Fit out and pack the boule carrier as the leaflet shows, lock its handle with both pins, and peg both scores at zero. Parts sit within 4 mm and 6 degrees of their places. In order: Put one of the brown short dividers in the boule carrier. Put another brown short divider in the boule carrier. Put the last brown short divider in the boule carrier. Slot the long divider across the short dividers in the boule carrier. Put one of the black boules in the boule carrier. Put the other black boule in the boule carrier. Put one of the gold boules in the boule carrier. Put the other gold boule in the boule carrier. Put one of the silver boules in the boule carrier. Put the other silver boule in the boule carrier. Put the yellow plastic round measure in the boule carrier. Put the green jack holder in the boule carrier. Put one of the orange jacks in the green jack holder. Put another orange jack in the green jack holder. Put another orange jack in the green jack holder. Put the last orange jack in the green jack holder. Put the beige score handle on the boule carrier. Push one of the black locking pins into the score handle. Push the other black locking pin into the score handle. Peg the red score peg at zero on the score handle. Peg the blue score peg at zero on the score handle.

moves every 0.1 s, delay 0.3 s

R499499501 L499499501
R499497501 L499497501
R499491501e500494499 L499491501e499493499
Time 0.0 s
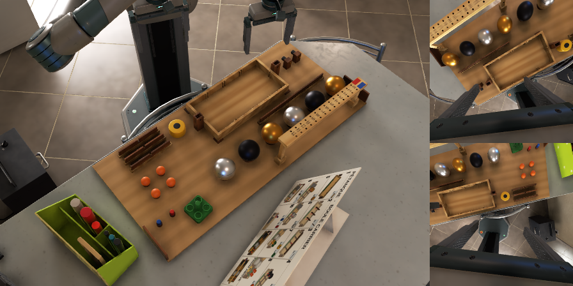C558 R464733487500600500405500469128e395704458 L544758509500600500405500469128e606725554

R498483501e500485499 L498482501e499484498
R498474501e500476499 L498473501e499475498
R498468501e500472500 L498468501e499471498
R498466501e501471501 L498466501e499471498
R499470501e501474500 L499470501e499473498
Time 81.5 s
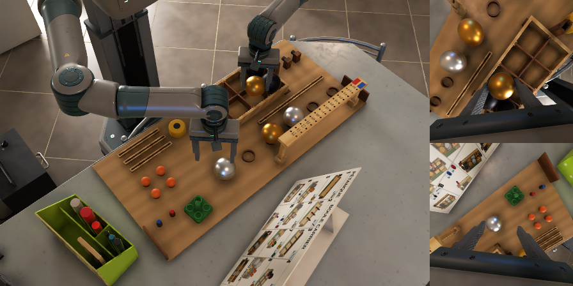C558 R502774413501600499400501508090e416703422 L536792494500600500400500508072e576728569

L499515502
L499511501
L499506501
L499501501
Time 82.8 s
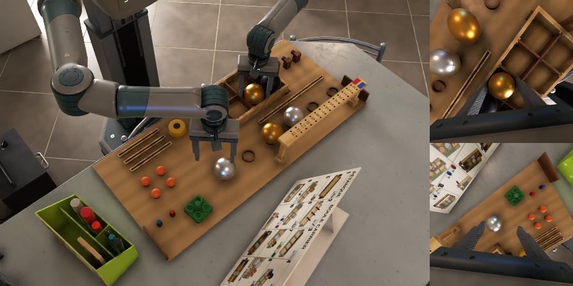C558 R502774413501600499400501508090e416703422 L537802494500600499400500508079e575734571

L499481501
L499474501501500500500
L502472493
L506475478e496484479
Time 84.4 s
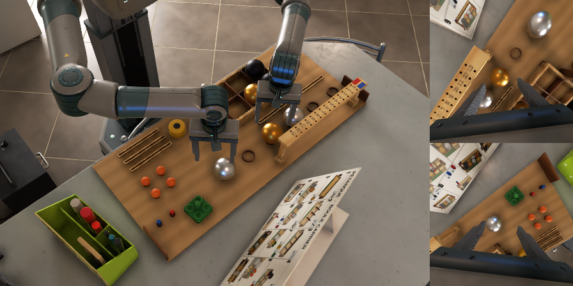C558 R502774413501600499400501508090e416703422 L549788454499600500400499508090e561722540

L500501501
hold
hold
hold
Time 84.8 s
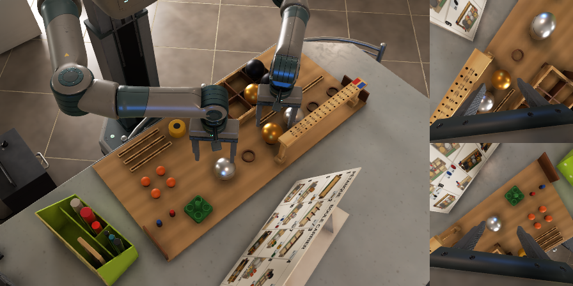C558 R502774413501600499400501508090e416703422 L549790453500600500400500508090e560723539

L500506502
L500514502
L500525502e495512495
L500531501e494515496
L499530501e494514496
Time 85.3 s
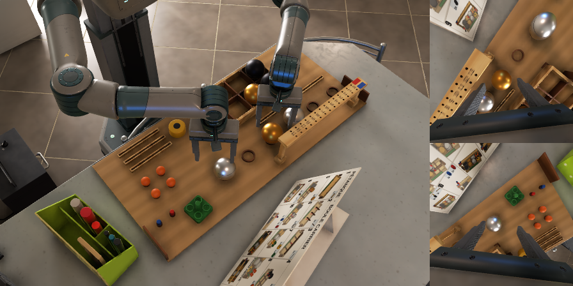C558 R502774413501600499400501508090e416703422 L550791453500600499400500508090e560725539

L499523501500500500500
L499513502
hold
hold
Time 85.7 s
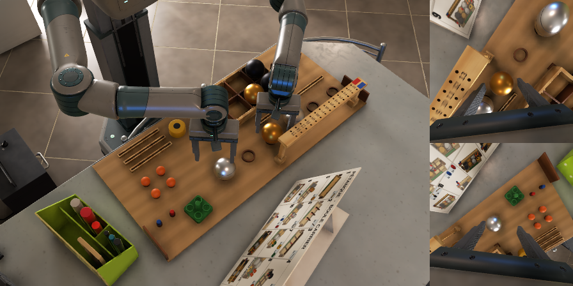C558 R502774413501600499400501508090e416703422 L550801453500600500400500508090e559729539

L500499501500500500460
L500499501500500500460
L499499501500500500460
L499499501500500500490
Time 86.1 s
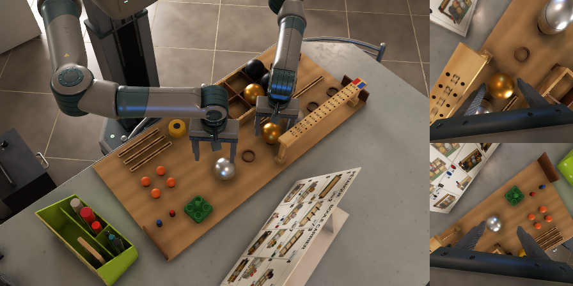C558 R502774413501600499400501508090e416703422 L550804454500600500400500508090e559730539

L499499501500500500490
L499499501500500500490
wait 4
L499493501
L499484502
L498469505
L495455511
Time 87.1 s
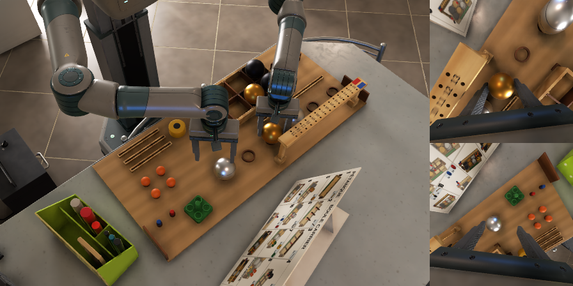C558 R502774413501600499400501508090e416703422 L550804454500600500400500508072e558730539

R499498502500500500500 L489448523
R499498502 L484452534
L480463545
L477474552e521493532
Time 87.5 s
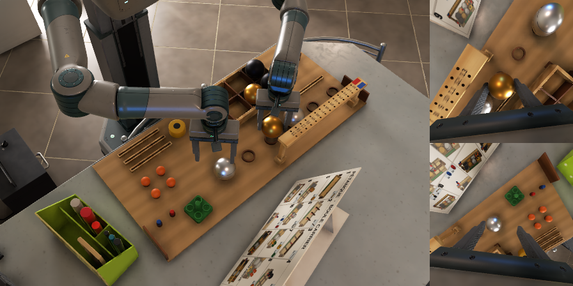C558 R502774413501600499400501508090e416703422 L549794455500600500400500508072e560726540

L475485556e520497534
L473491558e518500534
L472496559e516505534
L473497559e514504532
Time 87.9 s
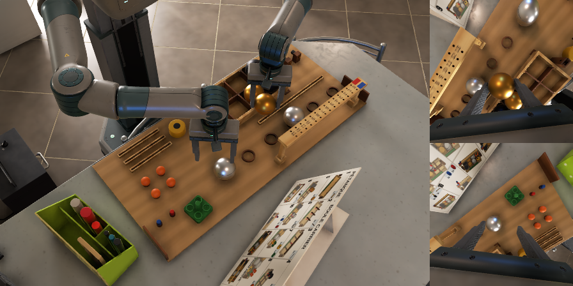C558 R502774413501600500400501508090e416703422 L541782473501600499400501508072e570721553

L473499558
L474502557
L475511552
L479519544
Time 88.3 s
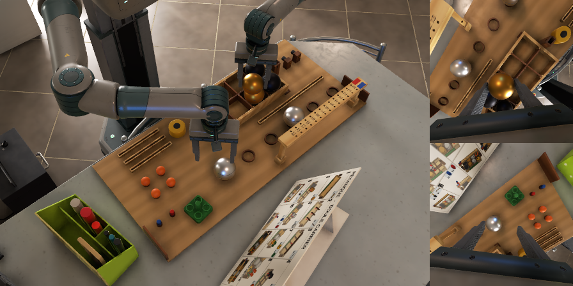C558 R502774413501600500400501508090e416703422 L531781493500600499400501508072e575722565

L485523529
L492520516
L497512506
L498506502
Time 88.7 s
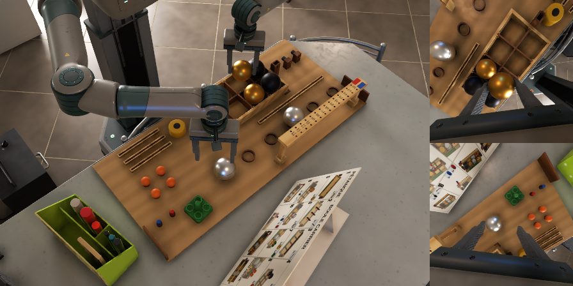C558 R502774413501600499400501508090e416703422 L525786507500600499400500508072e577726573

L499501501
L499499501
L499498501
hold
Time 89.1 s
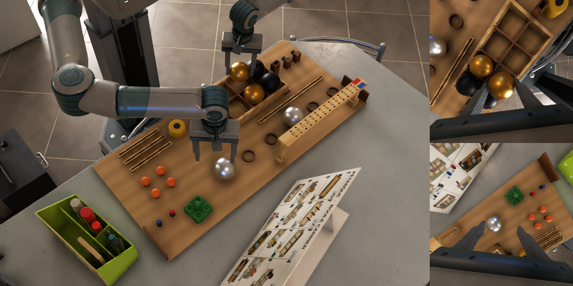C558 R502774413500600499400501508090e416704422 L524792510500600500400500508072e577730575

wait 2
L499502500
L499507500
L499512501
L499515501
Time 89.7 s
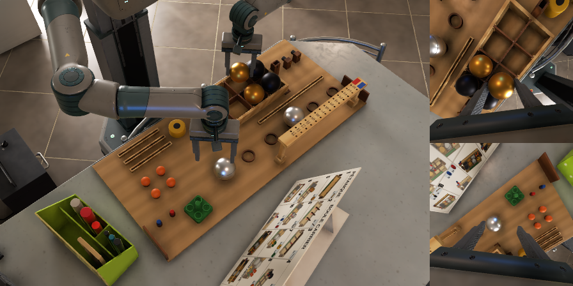C558 R502774413501600499400501508090e416703422 L524792510500600500400500508072e577730575

L499516501
L499515501
L498511501
L499507501
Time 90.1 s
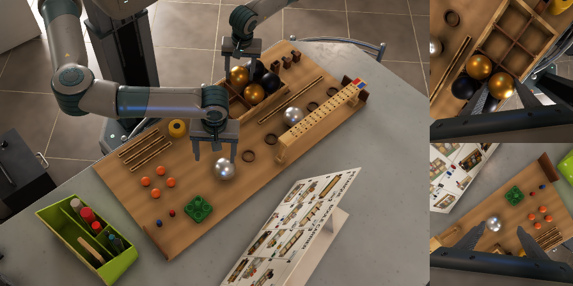C558 R502774413501600499400501508090e416703422 L524798510500600500400500508072e576734576

hold
hold
hold
R501499503 L499500501500501500514
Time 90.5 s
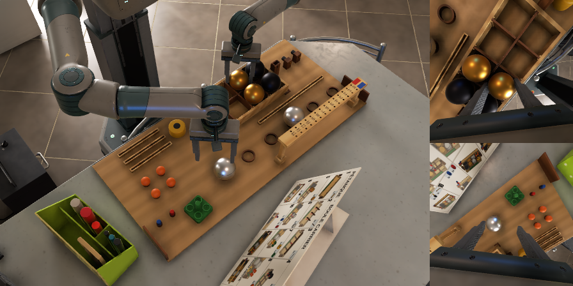C558 R502774413501600499400501508090e416703422 L523802510500600500400500508072e576736576

R504502506 L499500501500501500507
R509511510 L499500501
R514522513 L499499501
R516530515501500501500 L500492501
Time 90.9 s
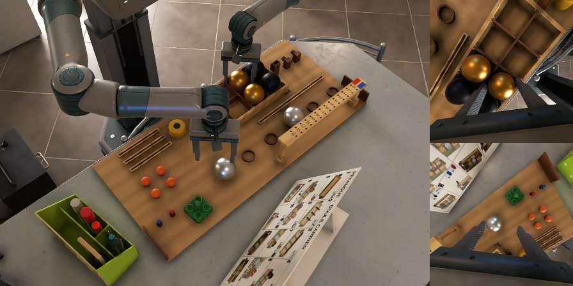C558 R502774414501600499400501508090e417704423 L523802510500600500400500509086e576736576

R516531515 L500484501
R511526511 L500475501
R505518507 L501470500
R501511503 L512466494e505476498
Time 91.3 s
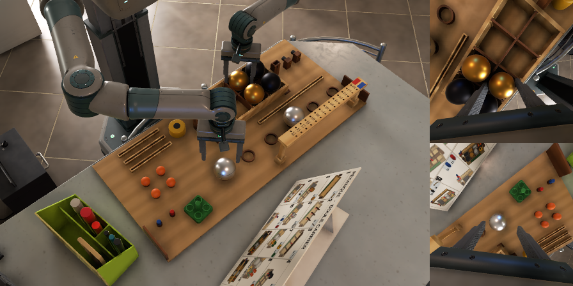C558 R507782418500600500400500508090e421707424 L523801510500600500400500509079e576736576

R499506501 L526466489
L542469482
R500501500 L552475478
L557479476
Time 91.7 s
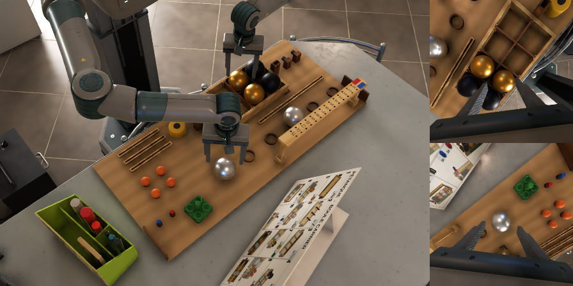C558 R509789420499600500400499508090e425712425 L526791509500600500400500509079e577730576

L559482475500500499511
L559481475
L559482475
L559482475
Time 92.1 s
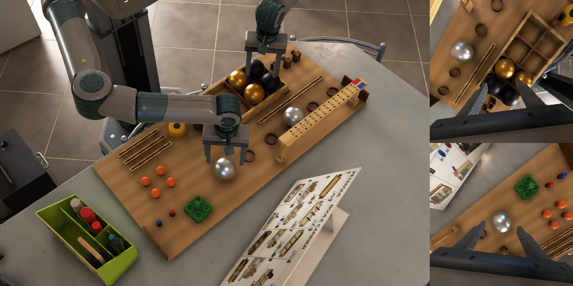C558 R510790420500600500400500508090e425712425 L547782500499600500400499509091e579721578

L558482475
L557483475e495486479
L553485477e494486478
L541493482e494491481
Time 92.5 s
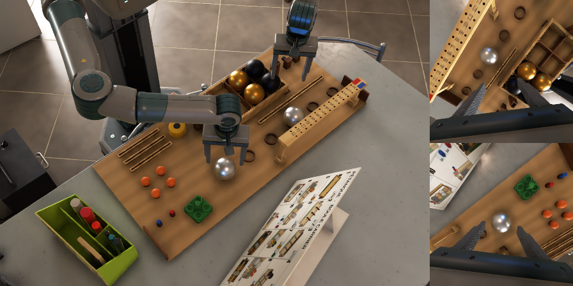C558 R510790420500600500400500508090e425712425 L566776492499600501400499509090e579718576

L525500489
L512505495
L504505498
hold
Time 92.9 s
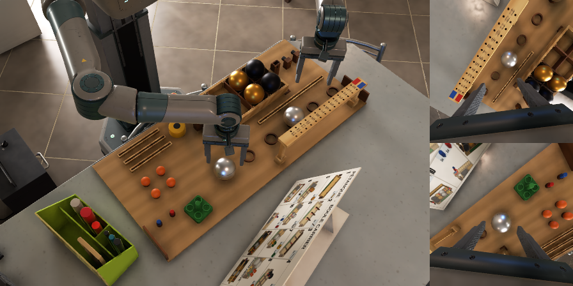C558 R510790420500600500400500508090e425712425 L584773484499600501400499509090e578713569

L499501500
hold
L498500501
hold
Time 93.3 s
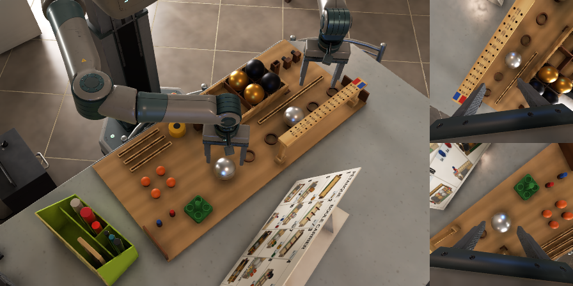C558 R510790420500600500400500508090e425712425 L585774483500600500400500509090e577714568

hold
hold
R499506501
R499514501
R498525501
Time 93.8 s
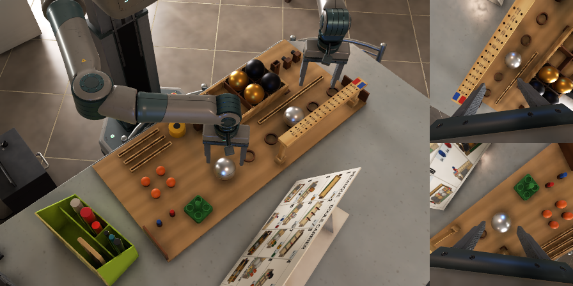C558 R510790420500600500400500508090e425712425 L585774483500600500400500509090e577714568

R499531501
R498530501
R499524501
R499514500
